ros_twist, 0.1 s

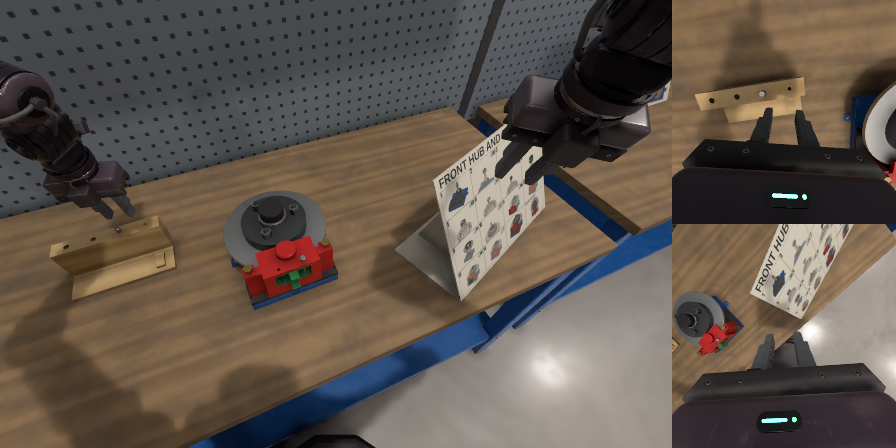R 440 -233 387, 29 0 -96, -25 -96 -8, 28. L 561 445 174, 14 4 -99, 17 -99 -1, 32. Base. Head 0 50. Camera 132 1 654, 64 0 -77, 0 -100 0

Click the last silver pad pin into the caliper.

right_twist: {linear: {x: 0.000, y: 0.000, z: 0.000}, angular: {x: 0.00, y: 0.00, z: 0.00}}
right_gripper: {position: 0.028}
left_twist: {linear: {x: 0.031, y: 0.157, z: -0.032}, angular: {x: -0.05, y: -0.14, z: 0.70}}
left_gripper: {position: 0.032}
cmd_vel: {linear: {x: 0.000, y: 0.000}, angular: {z: 0.00}}
head: {pan: 0.00, tilt: 0.00}
